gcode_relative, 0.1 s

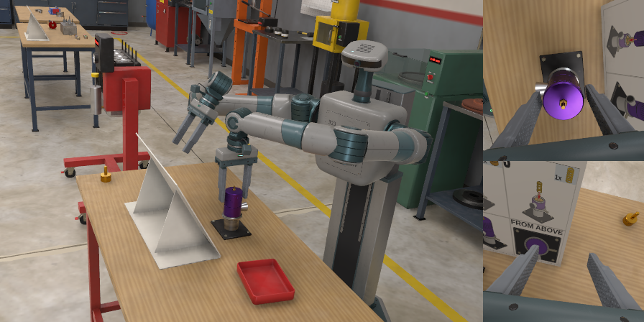R 593 -373 207, 53 -13 -84, -25 -97 0, 80. L 601 -90 124, 0 0 -100, 95 -31 0, 72. Base. Camera 1651 908 850, -68 -63 -38, -70 71 8

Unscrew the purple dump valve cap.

T2 G91 G1 X0.0 Y0.0 Z0.0 A0.0 B0.0 C-8.7 S72.1
